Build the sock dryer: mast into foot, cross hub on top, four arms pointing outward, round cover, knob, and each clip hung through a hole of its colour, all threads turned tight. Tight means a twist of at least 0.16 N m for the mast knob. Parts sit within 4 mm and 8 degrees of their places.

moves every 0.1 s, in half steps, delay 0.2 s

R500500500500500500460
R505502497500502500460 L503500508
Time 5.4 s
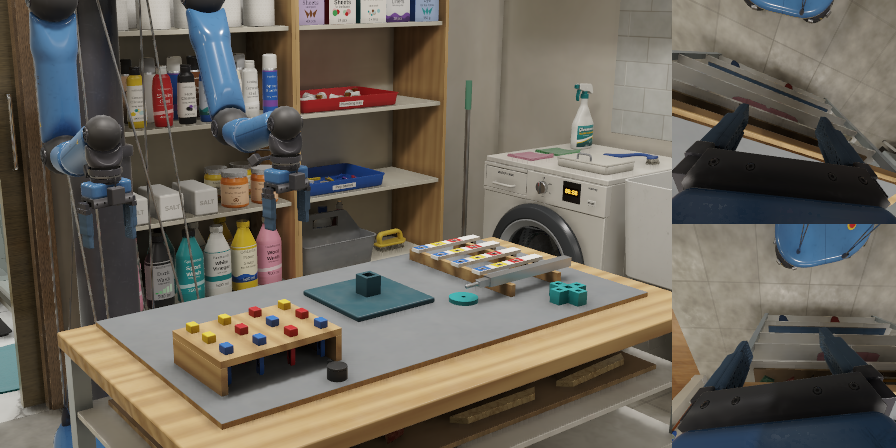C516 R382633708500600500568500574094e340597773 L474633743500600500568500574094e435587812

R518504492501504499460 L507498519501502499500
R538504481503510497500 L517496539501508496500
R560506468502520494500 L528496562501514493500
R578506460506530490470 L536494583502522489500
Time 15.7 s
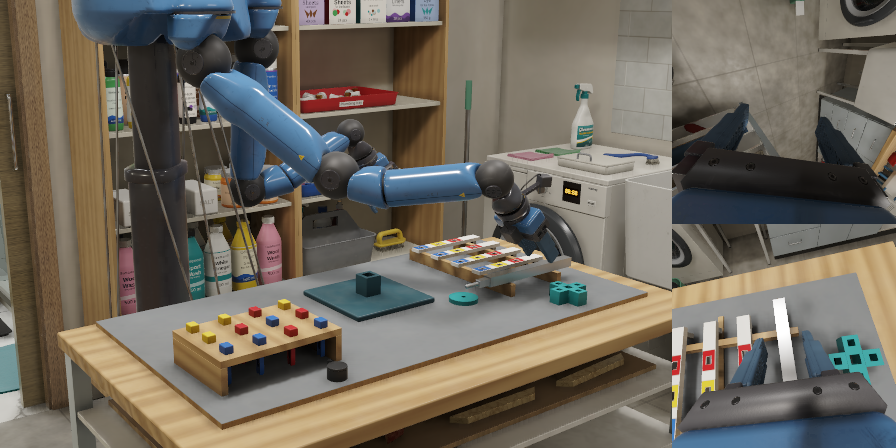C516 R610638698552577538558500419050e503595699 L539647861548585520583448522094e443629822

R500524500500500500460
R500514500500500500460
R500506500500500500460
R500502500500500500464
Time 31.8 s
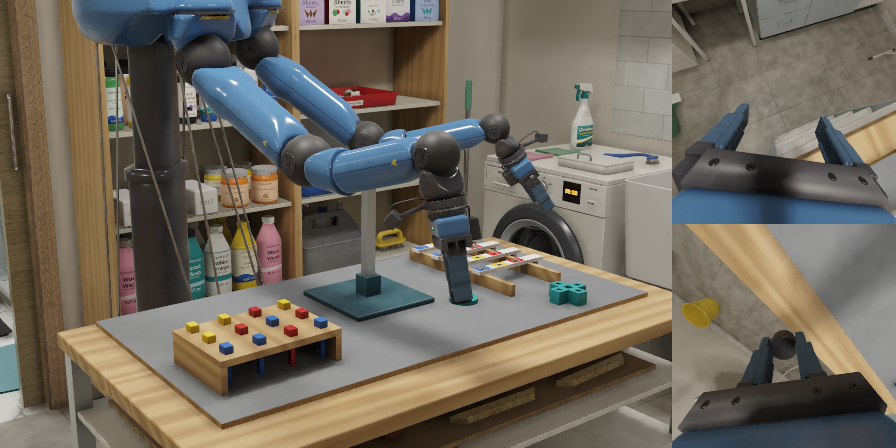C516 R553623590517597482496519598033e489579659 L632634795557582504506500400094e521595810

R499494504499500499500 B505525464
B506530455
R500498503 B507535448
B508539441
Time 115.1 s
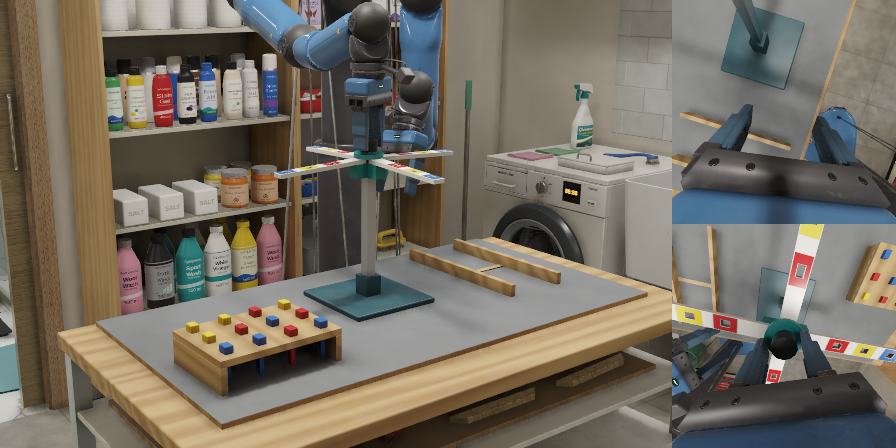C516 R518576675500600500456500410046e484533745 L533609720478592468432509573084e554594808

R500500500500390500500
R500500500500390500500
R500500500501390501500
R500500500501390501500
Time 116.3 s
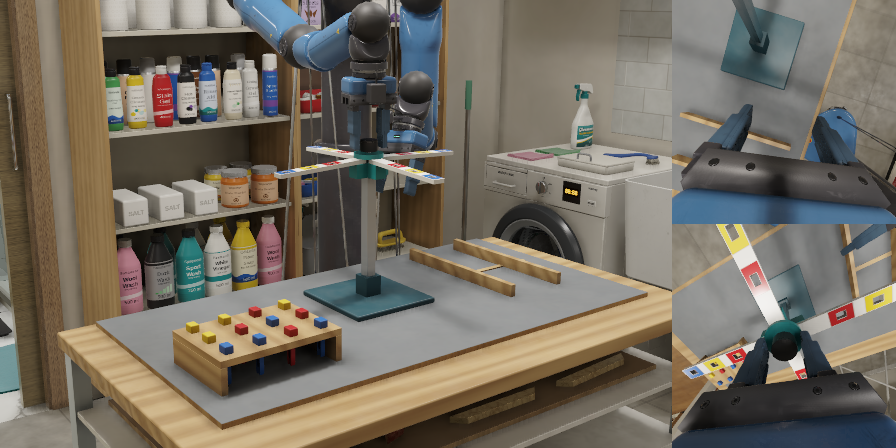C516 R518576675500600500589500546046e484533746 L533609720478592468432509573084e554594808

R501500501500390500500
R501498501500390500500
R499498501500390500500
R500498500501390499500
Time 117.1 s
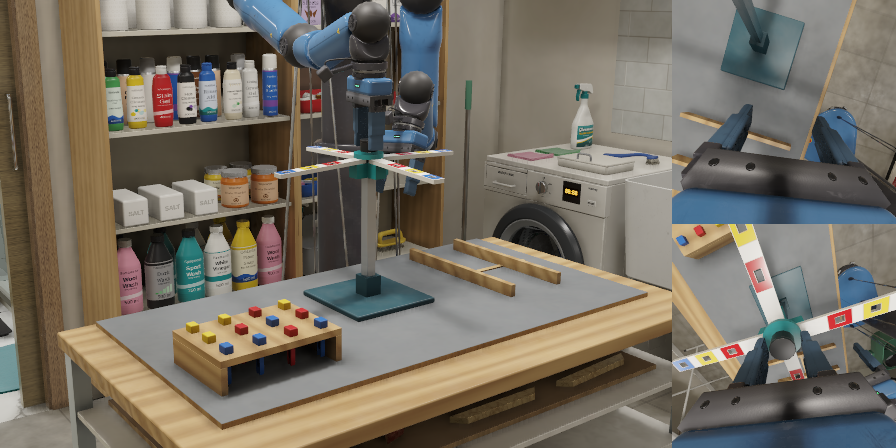C516 R518576675500600501445499584046e484532745 L533609720478592468432509573084e554594808

R500498500500390500500
R499498501500390500500
R499498501500416500500
R500500500500460500500
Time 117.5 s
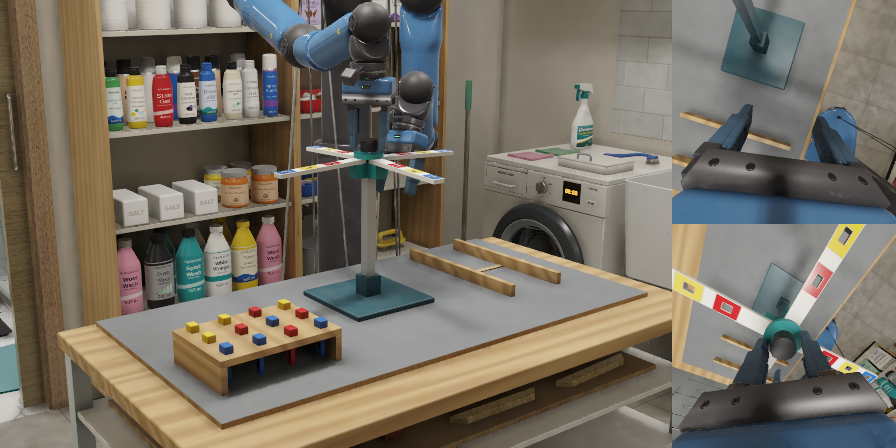C516 R518576675499600500401499516046e485532745 L533609720478592468432509573084e554594808

hold
hold
R500500500500500500475
hold
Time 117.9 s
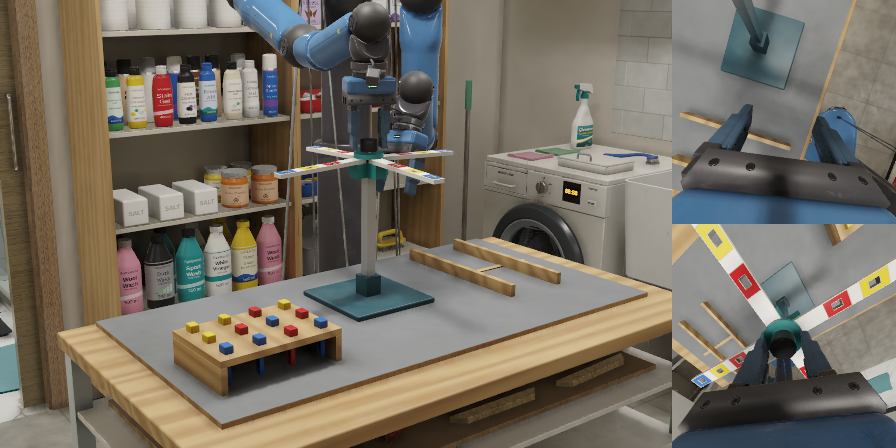C516 R518576675499600500403499477046e485533746 L533609720478592468432509573084e554594808

hold
hold
hold
hold
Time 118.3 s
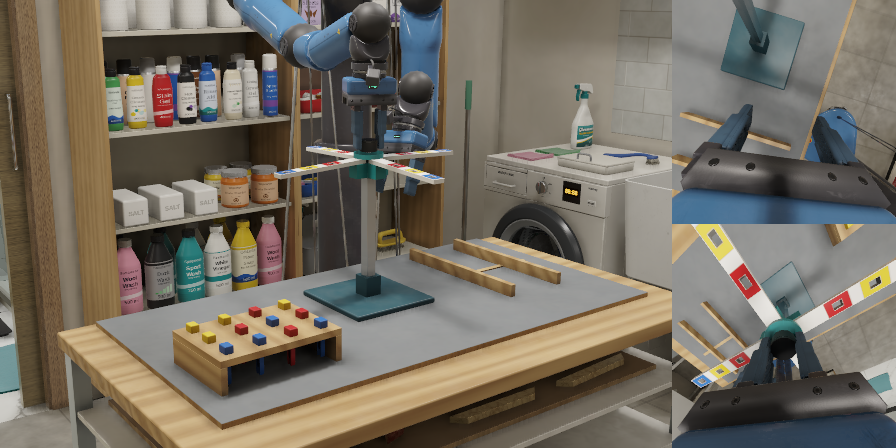C516 R518576675499600500403499477033e485533745 L533609720478592468432509573084e554594808

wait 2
R500500500500546500500
R500500500500592500500
R499500501500608500500
R499500501500610500500
R500500500499612501500
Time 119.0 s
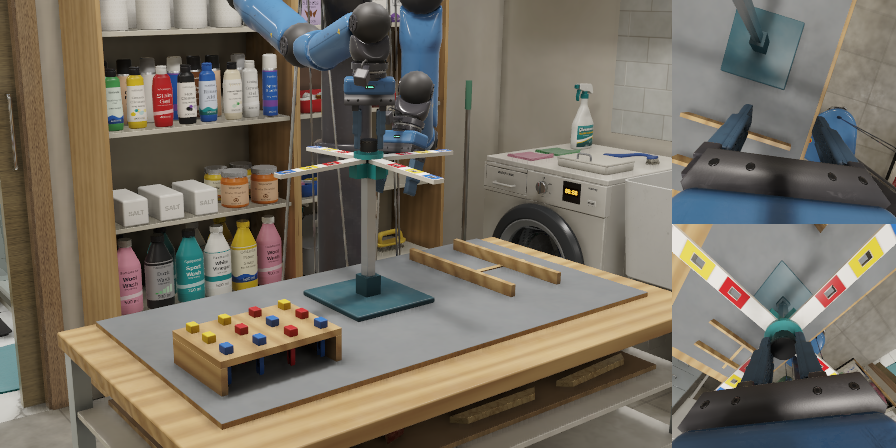C516 R518576675499600500401499511033e485532745 L533609720478592468432509573084e554594808

R500500500499610501500
R500500500499610501500
R499498501499610501500
R499498501499610501500
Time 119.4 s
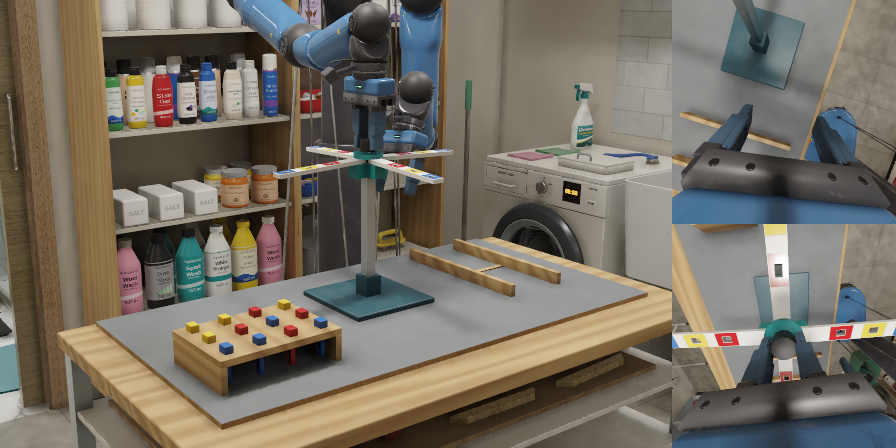C516 R518577675500600500441499581033e485532745 L533609720478592468432509573084e554594808

R500498500500610500500
R500498500500610500500
R499498501499610501500
R499498501499610501500
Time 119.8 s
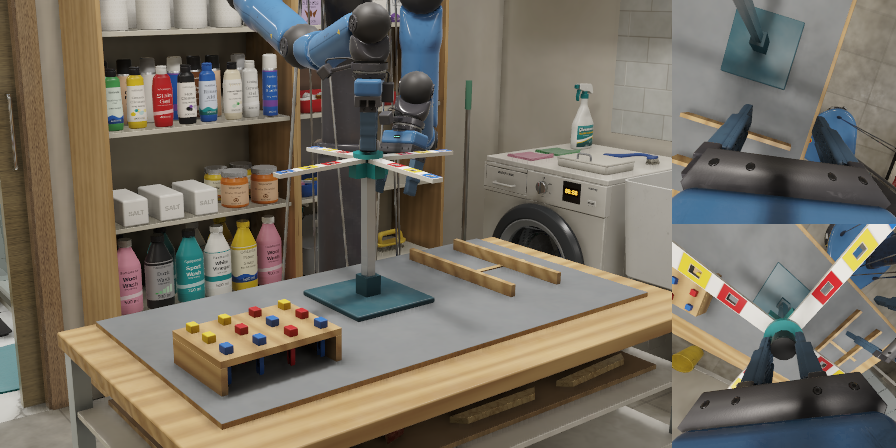C516 R518577675500600501521500598033e484532745 L533609720478592468432509573084e554594808

R500498500499610501500
R499498499499610501500
R497498500499612501500
R497498500499612501500
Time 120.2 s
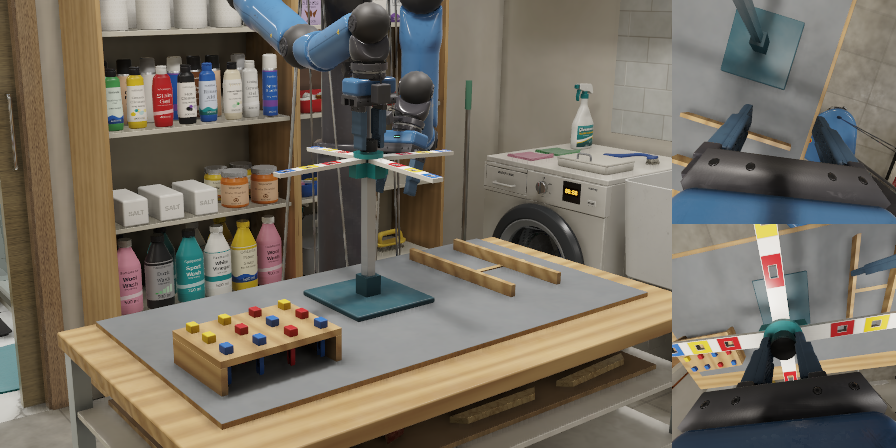C516 R519577675500600501586500551033e484533745 L533609720478592468432509573084e554594808

R499498501500610503500
R499498501500610503500
R499498501500610503500
R499498501500610503500
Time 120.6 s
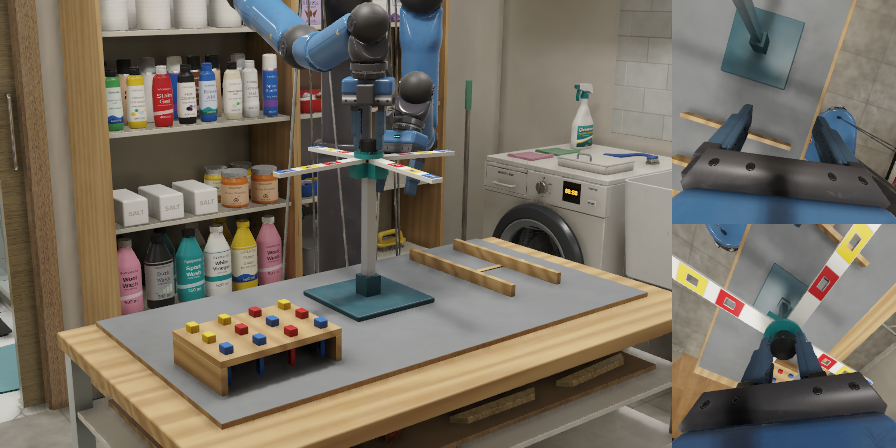C516 R518577675501600500595499470033e484533745 L533609720478592468432509573084e554594808

R497498503500610503500
R499498504501610501500
R500498503501610501500
R500498503500610500500
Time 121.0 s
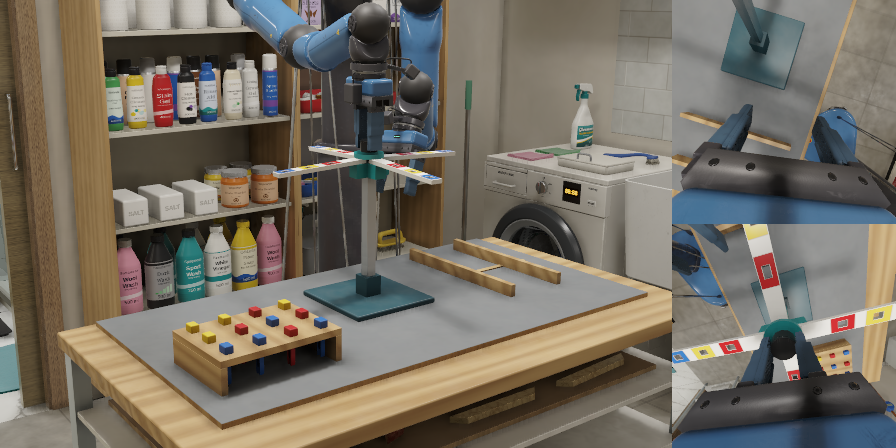C516 R518577674500600500542500409033e484533746 L533609720478592468432509573084e554594808

R500498503500610500500
R499498501500610500500
R499498501500602500500
R499498501500564500500
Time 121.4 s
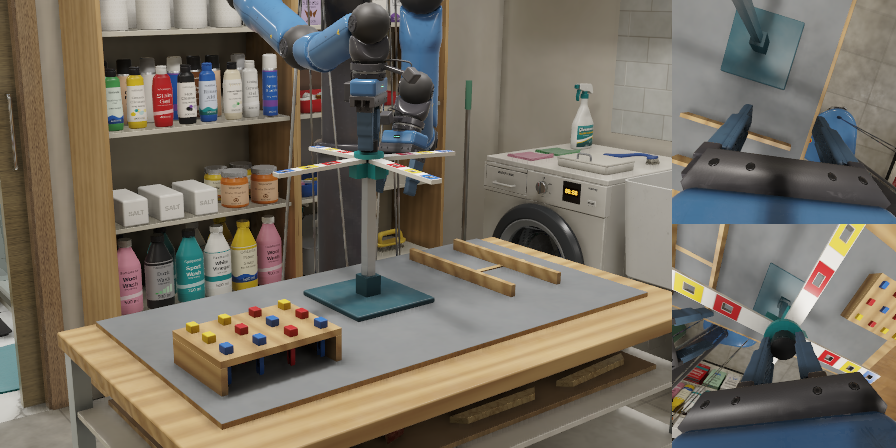C516 R518577675500600500471500404033e484533746 L533609720478592468432509573084e554594808

R500498500500524500500
hold
hold
R499498501500498500513
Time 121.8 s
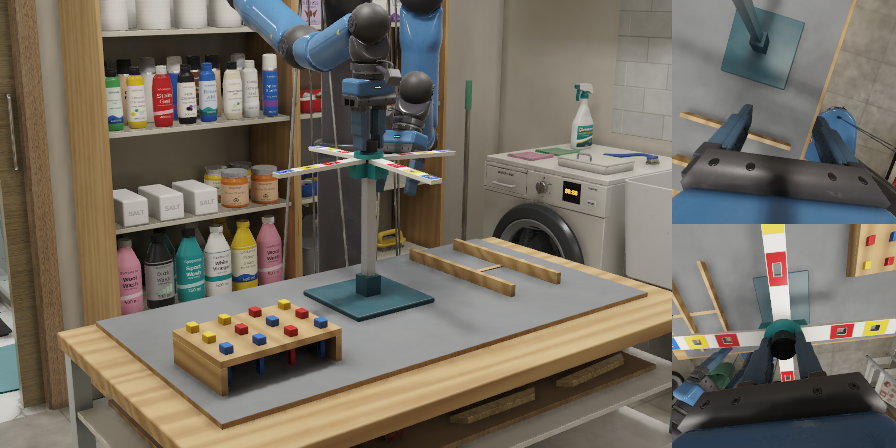C516 R518577675500600500422500438033e484533746 L533609720478592468432509573084e554594808

hold
hold
R501498501
hold
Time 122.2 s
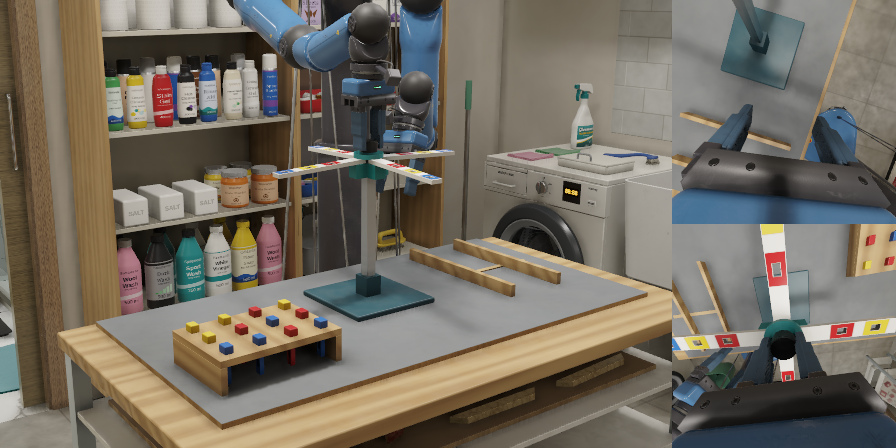C516 R518577675500600500422500437033e484533746 L533609720478592468432509573084e554594808

hold
R500498500500494500500
R500498500500454500500
R500500500500412500500
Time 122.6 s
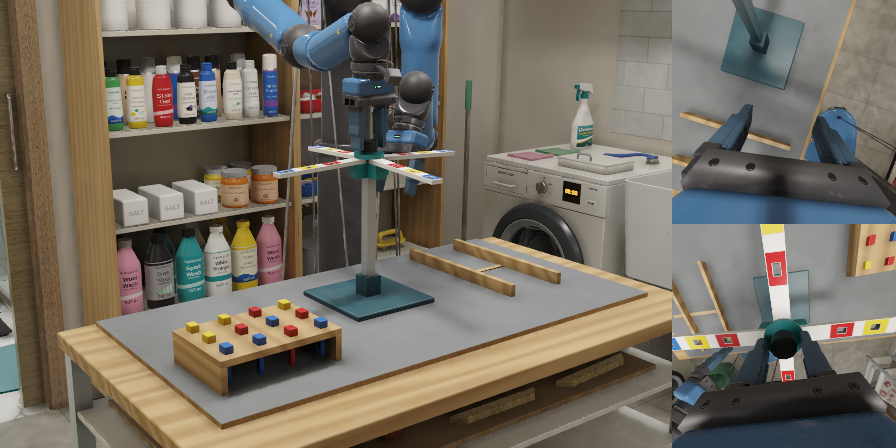C516 R518577675500600500422500437046e484533746 L533609720478592468432509573084e554594808

R499500501500394500500
R499500501500390500500
R500500500500390500500
R500500500501390501500
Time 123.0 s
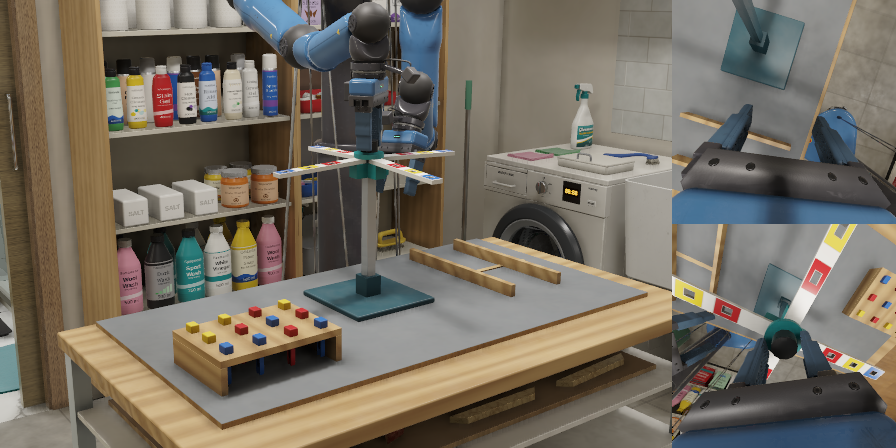C516 R518576675500600500466500406046e484533746 L533609720478592468432509573084e554594808

R500498500501390501500
R500498500500390500500
R499500501501390499500
R499500501501392499500
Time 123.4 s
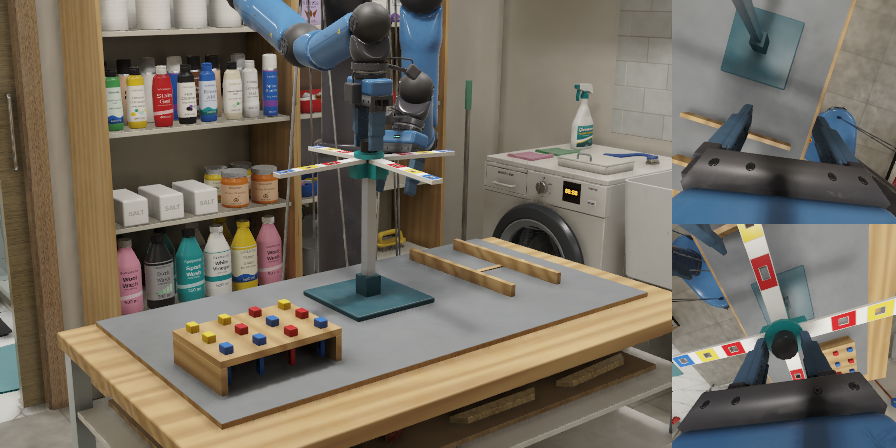C516 R518576675499600500547501412046e485532745 L533609720478592468432509573084e554594808

R500498500500390500500
R500498500500390500500
R501500501500390500500
R501500501500390500500
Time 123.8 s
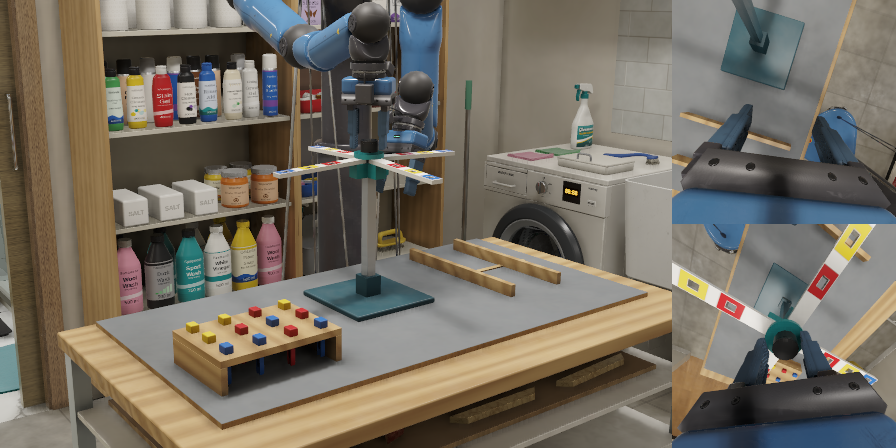C516 R518576675500600500599500486046e484533745 L533609720478592468432509573084e554594808

R500500500501390501500
R499498501501390501500
R499498501500390500500
R500500500500390500500
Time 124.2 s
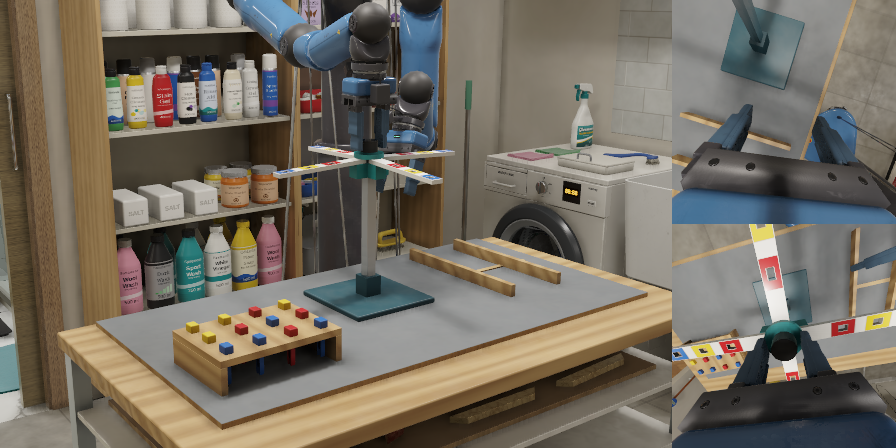C516 R518577675499600500577500564046e485532745 L533609720478592468432509573084e554594808

R500500500500390500500
R500500500501390499500
R500500500501390499500
R500498500500390500500
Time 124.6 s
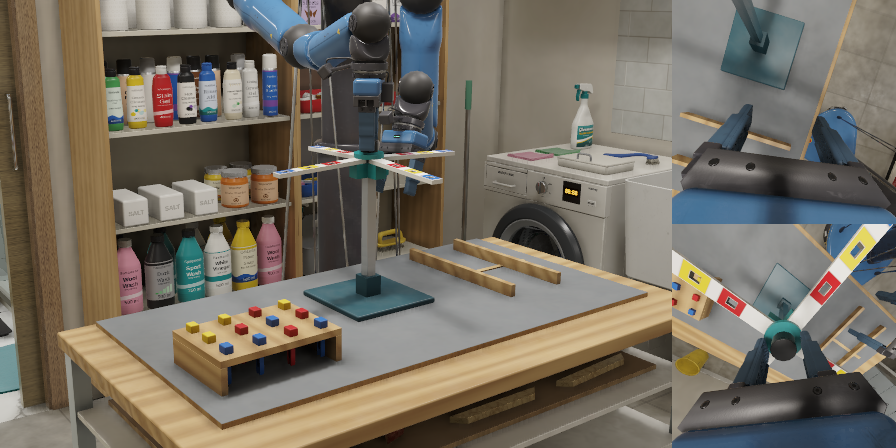C516 R518577675500600500505500600046e485533746 L533609720478592468432509573084e554594808

R500498500500390500500
R500500503500390500500
R499498501500390500500
R500500500500390500500
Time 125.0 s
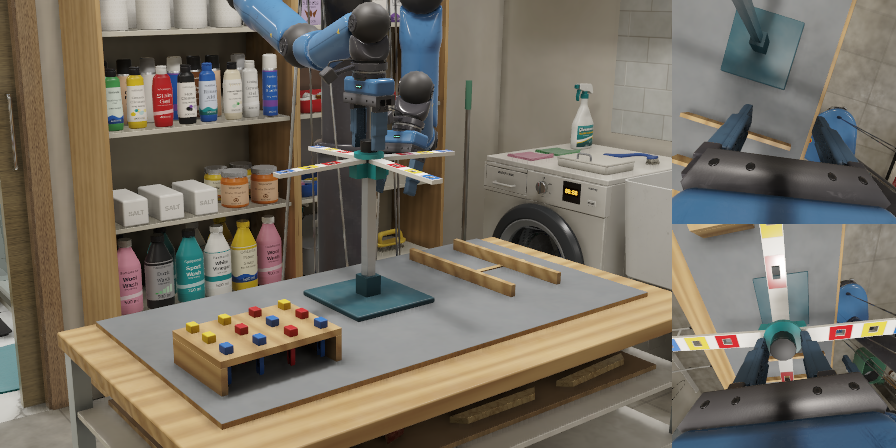C516 R518576675500600500429500571046e484532745 L533609720478592468432509573084e554594808

R500500500500390500500
R500500500500398500475
R500500500500438500500
R500500500500478500500
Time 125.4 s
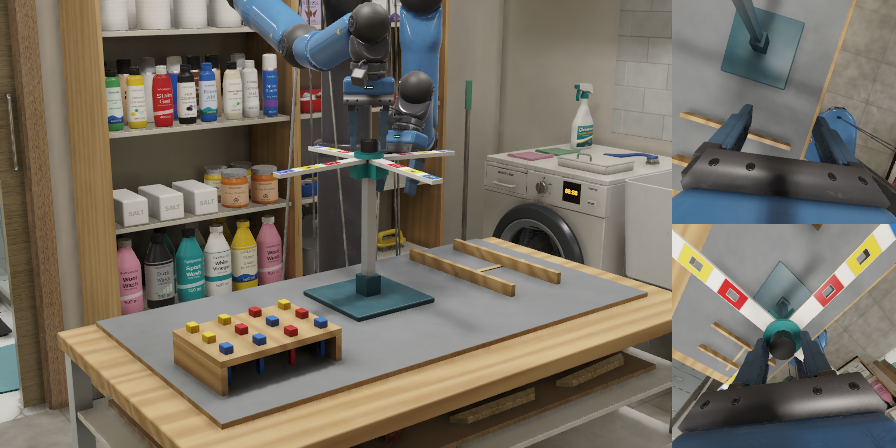C516 R518577675499600500400499495046e484533745 L533609720478592468432509573084e554594808

hold
hold
hold
hold
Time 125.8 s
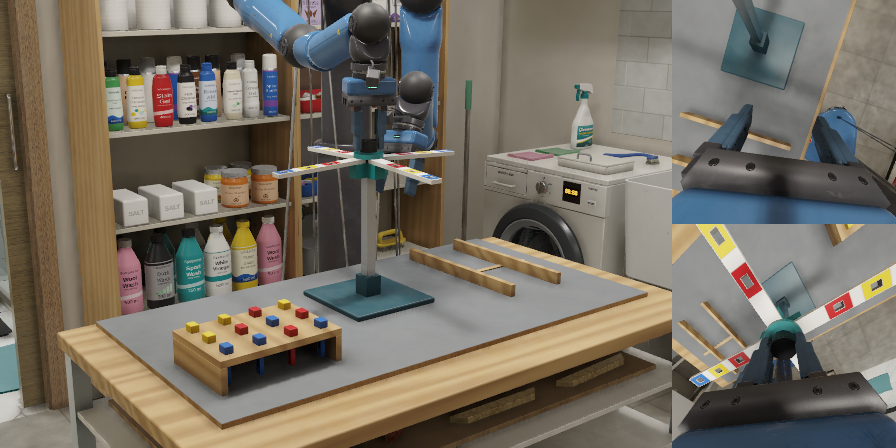C516 R518577675499600500403499477033e484533745 L533609720478592468432509573084e554594808

hold
R501500501500546500500
R500500503500592500500
R499500501500610500500
R500500500500610500500
R500500500500610500500
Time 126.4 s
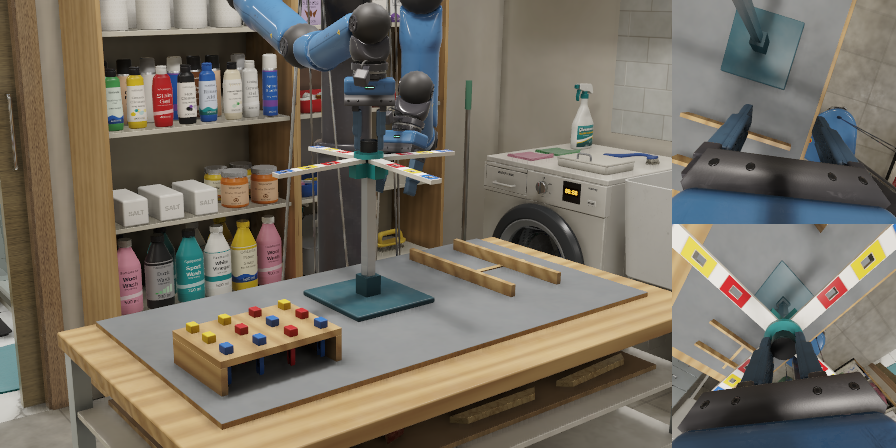C516 R518577675499600500401499511033e485533746 L533609720478592468432509573084e554594808

R499500501499610501500
R499500501499610501500
R500500500500610500500
R500500500500610500500
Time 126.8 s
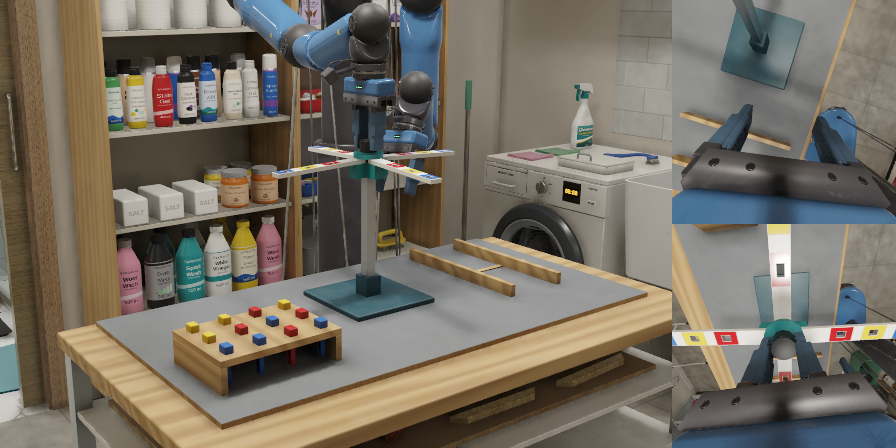C516 R518577675500600500441500581033e484533745 L533609720478592468432509573084e554594808

R499500501499610501500
R499500501499610501500
R500500500500610500500
R499500499500612500500
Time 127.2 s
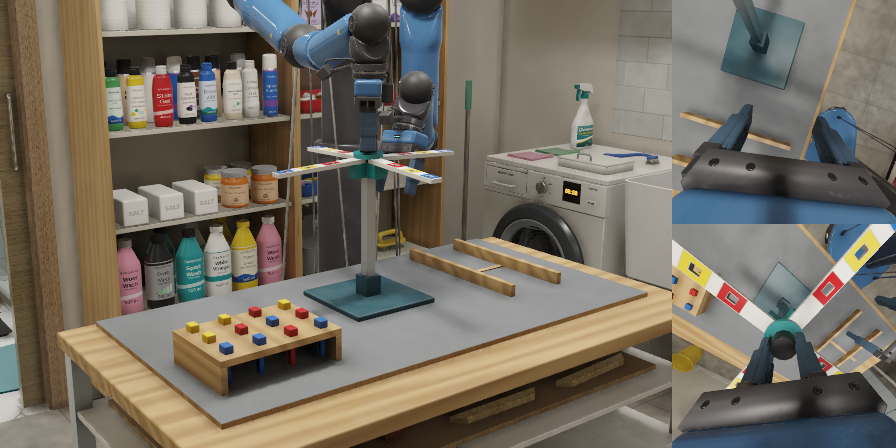C516 R518577675500600500520500598033e484533746 L533609720478592468432509573084e554594808

R500498500499610501500
R499498501499610501500
R499498501499610501500
R499498499499610501500
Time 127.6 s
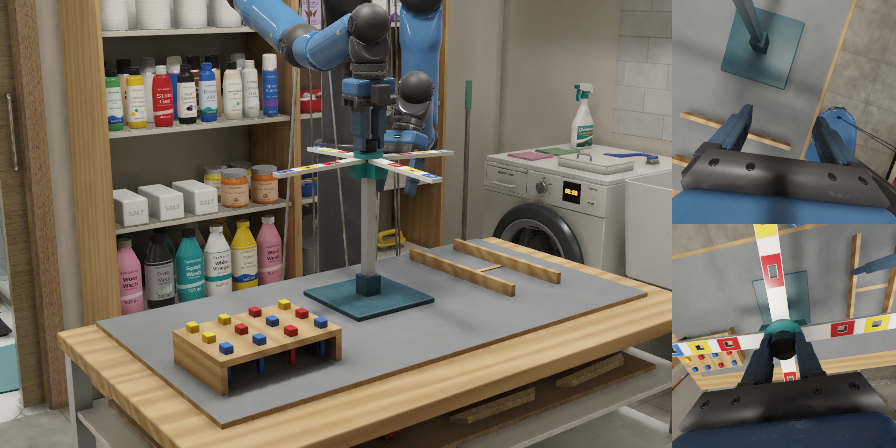C516 R518577675500600501586500550033e484533745 L533609720478592468432509573084e554594808

R499498499499610501500
R499498501499610501500
R499498501500610503500
R499498501500610503500
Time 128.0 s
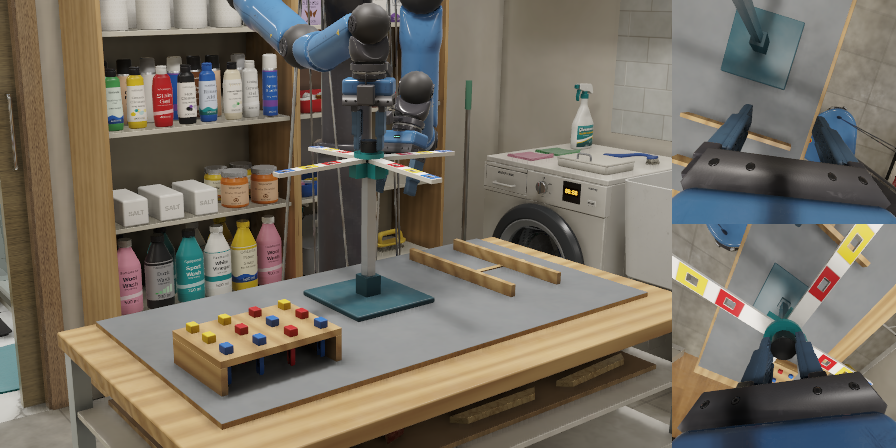C516 R518577675500600500598500480033e484533745 L533609720478592468432509573084e554594808

R499498501501610501500
R500498503500610500500
R500498503500610500500
R500498503500610500500
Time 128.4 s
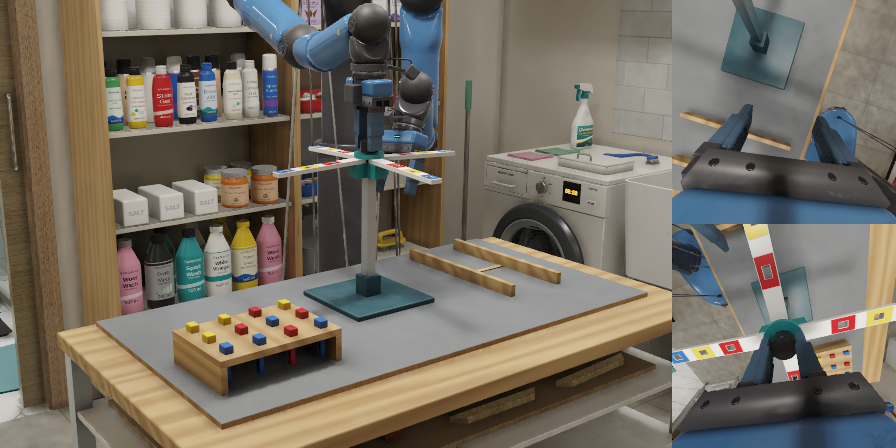C516 R518577674500600500542500409033e484533745 L533609720478592468432509573084e554594808

R499498501500610500500
R499498501500612500500
R499498501500604500500
R499498501501564501500
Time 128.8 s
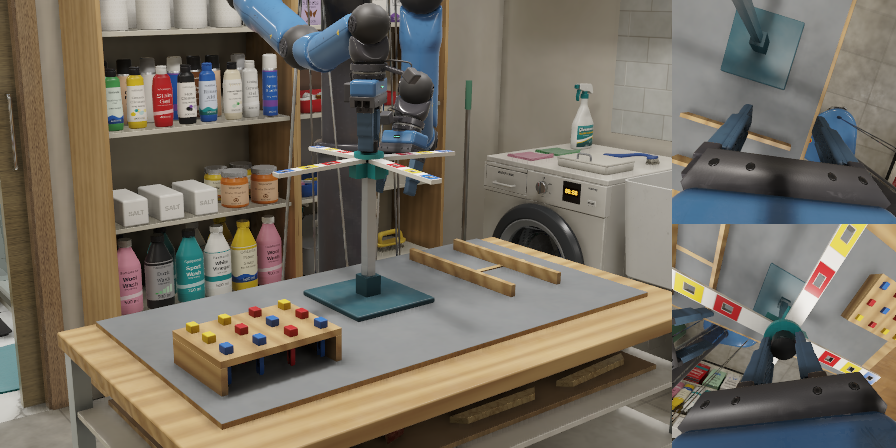C516 R518577675500600500461500408033e484533746 L533609720478592468432509573084e554594808

hold
R500498500499504501500
hold
hold
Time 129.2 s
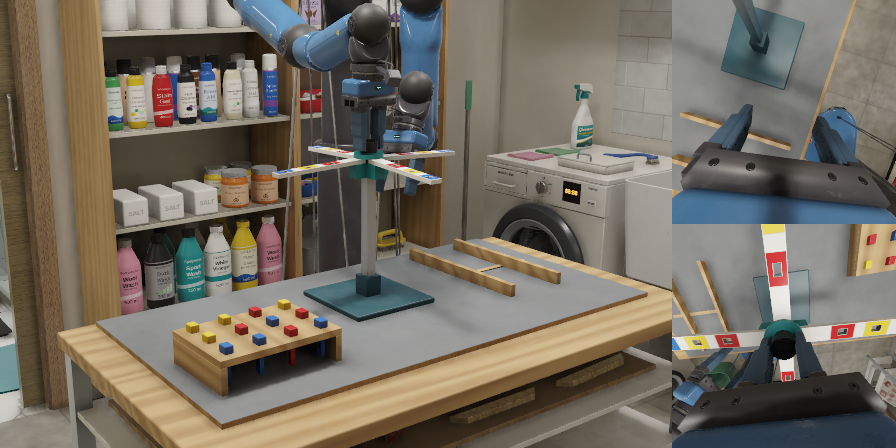C516 R518577675500600501422500437033e484533745 L533609720478592468432509573084e554594808

R500498500
hold
R499498501500500500513
hold
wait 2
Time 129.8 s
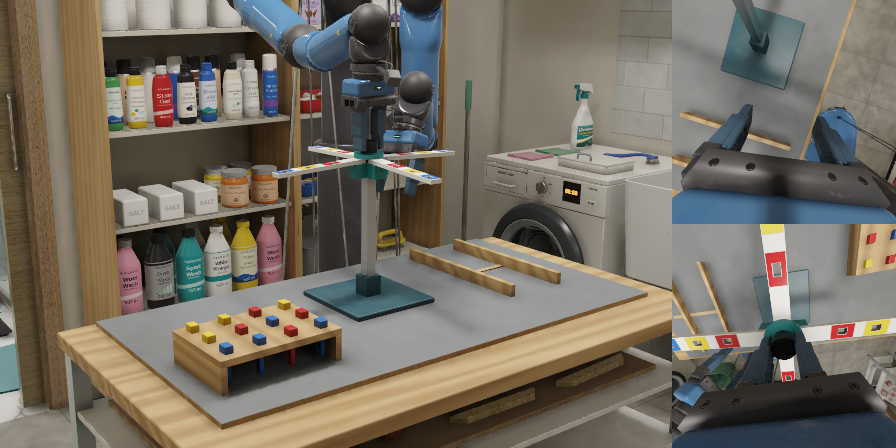C516 R518577675500600501422500438033e484533745 L533609720478592468432509573084e554594808

hold
hold
R500500500500474500500
R500500500500430500500
R500500500500400500500
